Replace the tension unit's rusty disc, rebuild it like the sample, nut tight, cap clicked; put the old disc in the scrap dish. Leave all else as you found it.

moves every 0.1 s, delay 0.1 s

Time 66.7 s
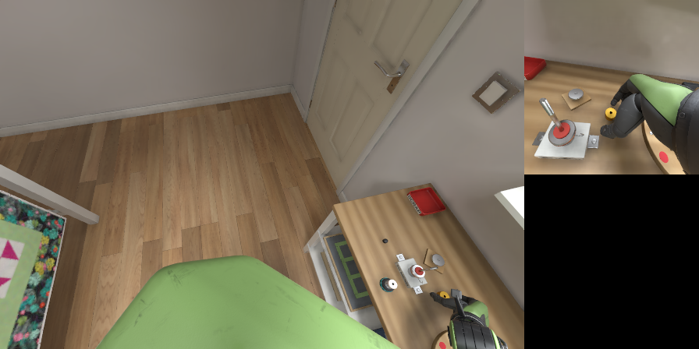C559 R637681255500592540600500499031t515515625i515578625m506544573r490540565e578612174

R475495533502493500500
R486503533502495500500
R493511523
R497516510501498500500
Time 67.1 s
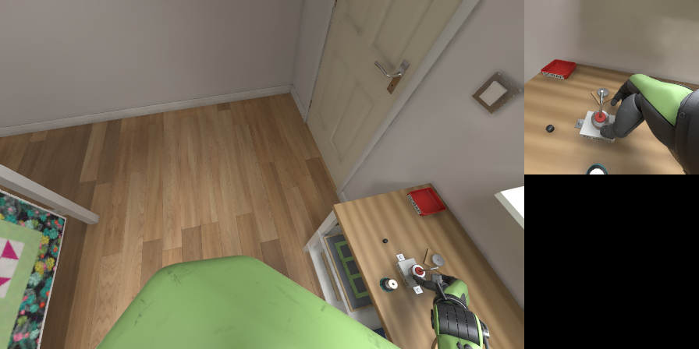C559 R626677268496590543600500510031t515515625i515579625m506544574r490540566e572619179

R499511503
R500504500500499500500
hold
hold
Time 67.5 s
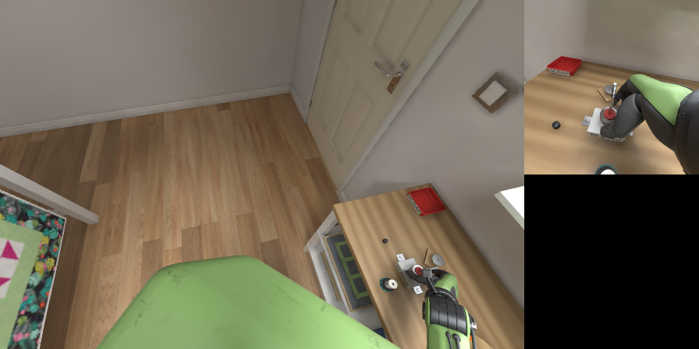C559 R625682271495590544599500512032t515515625i515579625m506544574r490540566e570621183

Rt500505500i500496500
Ri500495500
Rt500505500i500495500
Rt500505500i500495500
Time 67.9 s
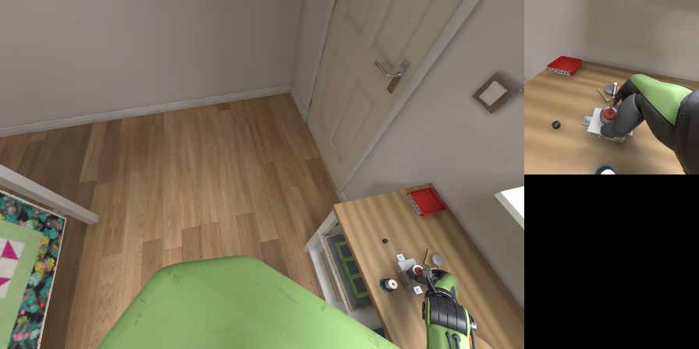C559 R625682271495590543599500512027t515518625i515576625m506544574r490540566e570621183

Rt500505500i500495500
Rt500505500
Rt500502499i500498499
Rt501506499i501494499m500500498r500500498
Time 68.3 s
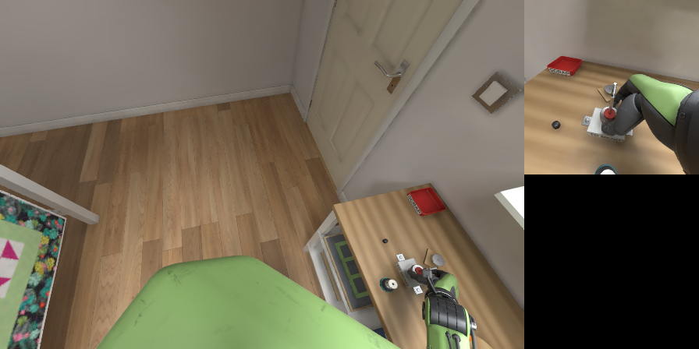C559 R625682271495590543599500512022t515521625i515573626m506544574r490540566e570621183

Rt501510498i501489498m500500497r500500497
Rt501511498
R500499500t501511498i501489498m500500497r500500497
R500497500t501512498m500500497r500500497
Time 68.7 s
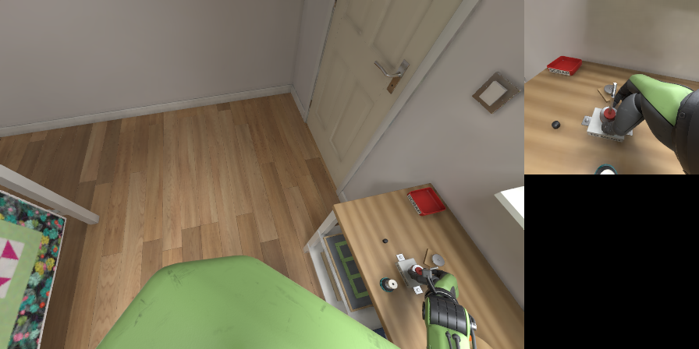C559 R625682271495590543599500512021t515522624i515571625m506544571r490540563e570621183

R500495499500501500500t501511498m500500497
R499489500500502500500m500500497r500500497
R499482500500502500500
R500474500500503500500m500500497r500501497
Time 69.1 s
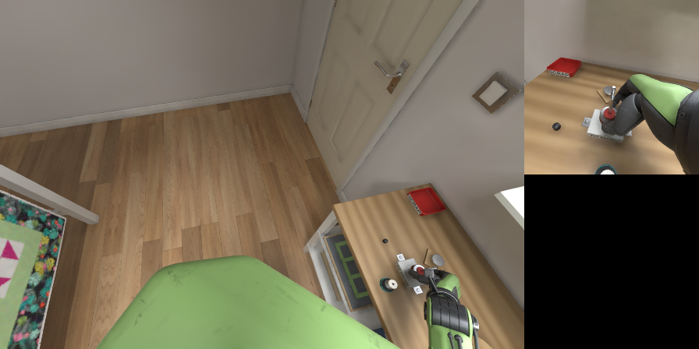C559 R625679271495590544599500511020t515522624i515571625m506544568r490540560e570621182

R499468500500505500500
R499465500500506500500m500500497r500501498
R499465500500507500500
R499468500500507500500
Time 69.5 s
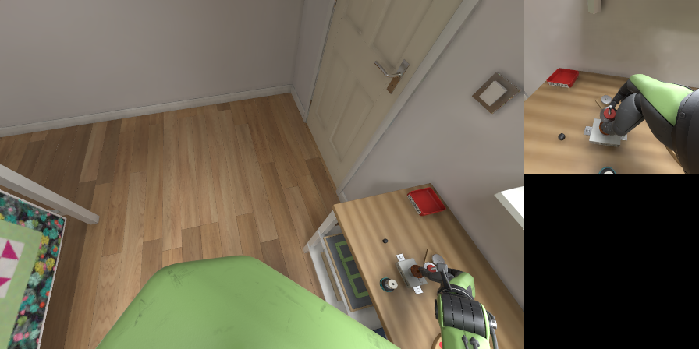C559 R625666271498590544600500504020t515522624i515571625m506544565r490541557e575617179

R500473499500507500500m500501499r500501499
R506485492500508500500
R514498484500508500500
R521510477500509500500
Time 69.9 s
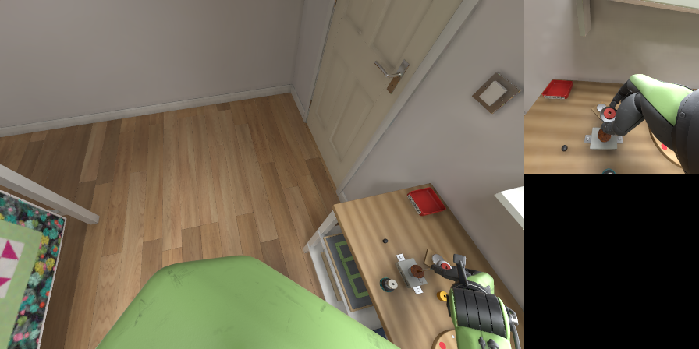C559 R626655269503590544600500492021t515522624i515571625m506545563r490542556e580614177

R526516473500509500500
R529520473500508500500
R528522477500507500500
R521518485
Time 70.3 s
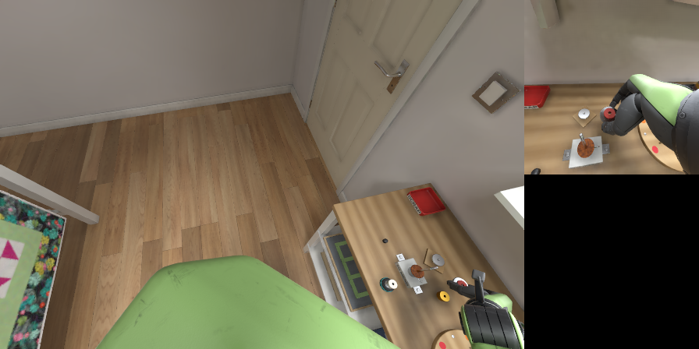C559 R637661258509590543598500480021t515522624i515571625m506545563r490542556e585607173

R514512492
R507506497
hold
R500499500
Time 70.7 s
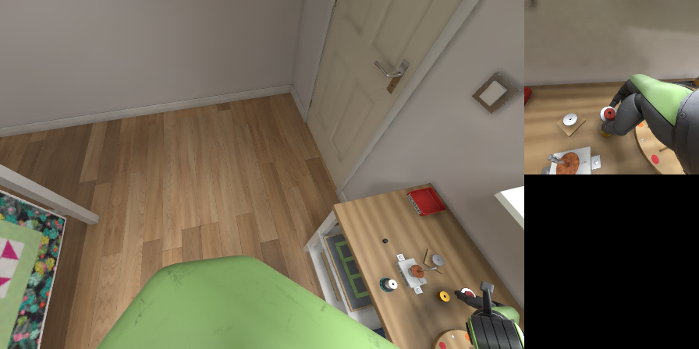C559 R644668254510590543597500476021t515522624i515571625m506545563r490542556e586606173

hold
R500501500
R500509500500497500500
R500519500500493500500
R501532500500490500500
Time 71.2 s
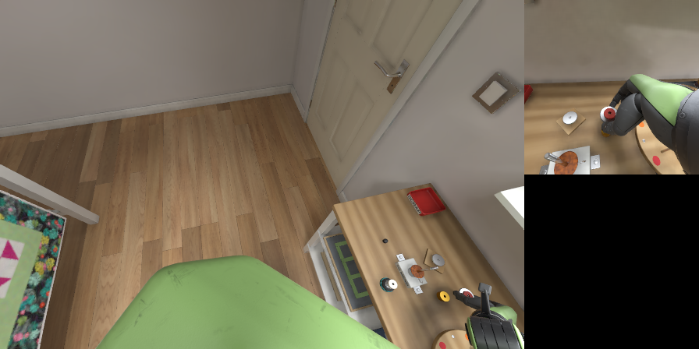C559 R644670254509590543598500480021t515522624i515571625m506545563r490542556e585607173

R501540500500489500500
R500536500500491500500
R500526500500495500500
R500514500500498500500
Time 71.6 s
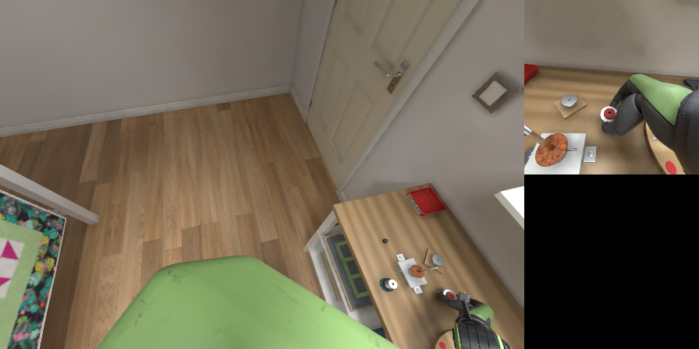C559 R644686254503590544600500494021t515522624i515571625m506545563r490542556e580613177

R500506500500499500500
R500502500
hold
hold
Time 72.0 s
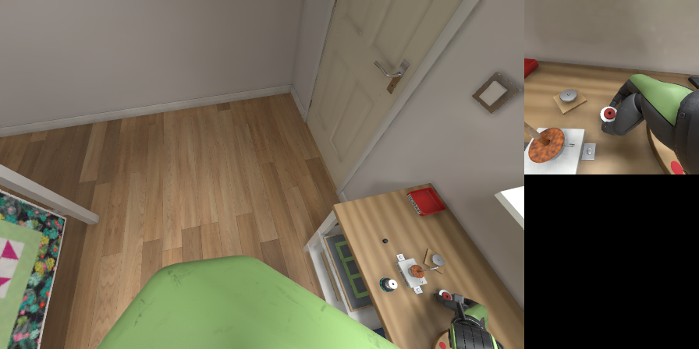C559 R644689254502590544600500495021t515522624i515571625m506545563r490542556e579615179

Rt501508498i501492498r500501500
Rt500503500i500497500
Rt500499500i500501500r500499500
Rt500498500i500502500r500499500
Rt500497500i500503500
Rt500496500i500504500
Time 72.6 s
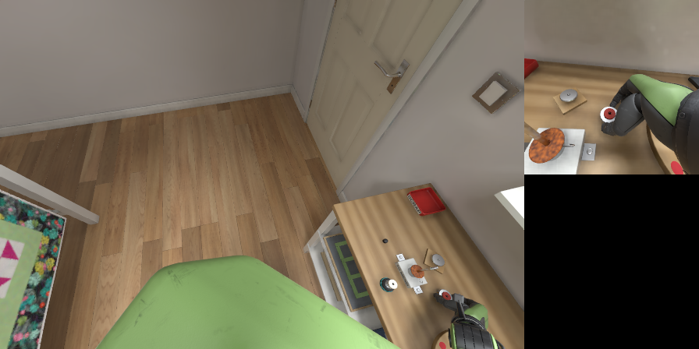C559 R644689254502590544600500495024t515520625i515573625m506545563r490542556e579615179

Rt500496500m500500501r500500501
Rm500499505r500499505
Rt500499500m500498507r500499506
Rm500498508r500499506
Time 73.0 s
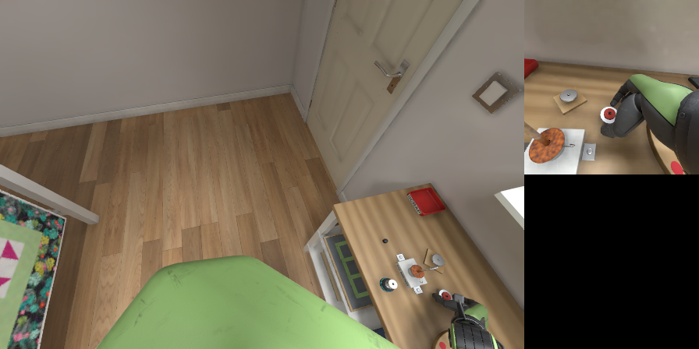C559 R644689254502590544600500495029t515516625i515577625m506545564r490542557e579615179

R500499500t500499500i500502500m500500506r500499505
R499491500r500499504
R496483501500501500500m500501502
R485475506500499500500
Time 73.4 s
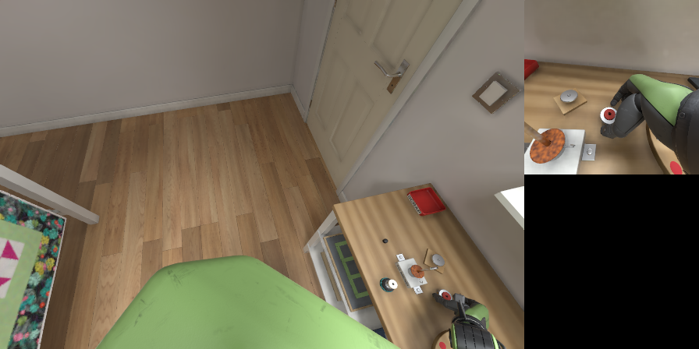C559 R644687254502590544600500495030t515516625i515578625m506543573r490540565e579615178

R474471512500496500500m500500501
R468477521500493500500
R467487529500492500500
R473501531500492500500
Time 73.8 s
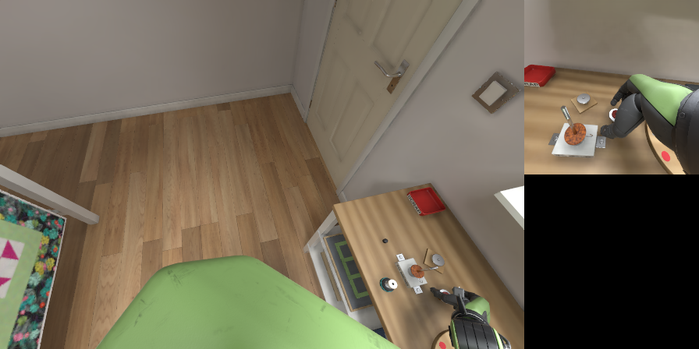C559 R634676259500590544600500500031t515515625i515579625m506544574r490540566e579612174

R480513529500492500500
R489520518500494500500
R495519508500496500500
R498512502
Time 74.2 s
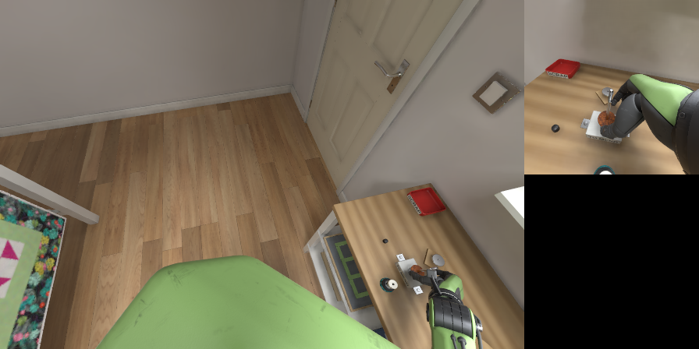C559 R626680270495590543599500511031t515515625i515579625m506544574r490540566e571621181

hold
hold
hold
R501499500
Rt500505500i500496500
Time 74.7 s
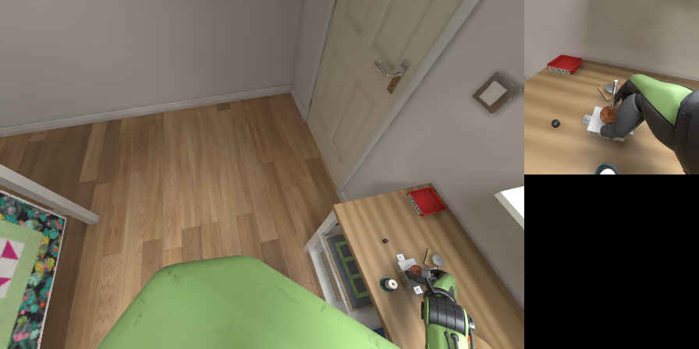C559 R625683271495590543599500513031t515515625i515579625m506544574r490540566e569622183

Ri500495500
Rt500505500i500495500
Rt500505500i500495500
Ri500495500
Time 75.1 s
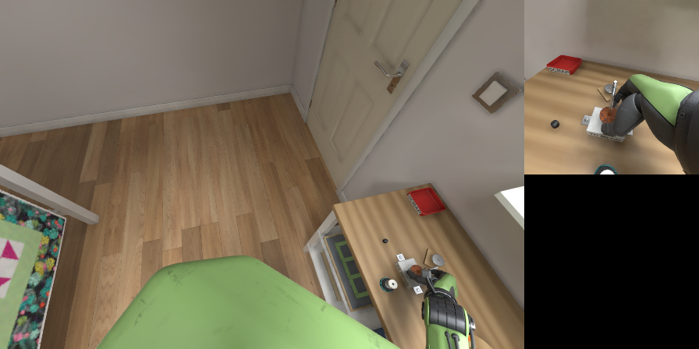C559 R625683271495590543599500513024t515520625i515574625m506544574r490540566e569622183

Rt501500500i500495500
Rt500502499i500498499
Rt501507499i501494499m500500499r500501499
Rt501513498i501491498m500500497r500500497
